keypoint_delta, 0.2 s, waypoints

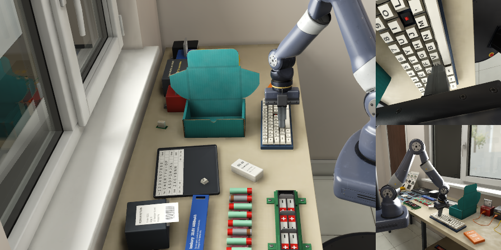R 231 1012 1526, -2 97 -22, 99 0 -11, 0. Base. Camera 1057, -5 54 84, 100 9 0

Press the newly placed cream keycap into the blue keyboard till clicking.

B500500500
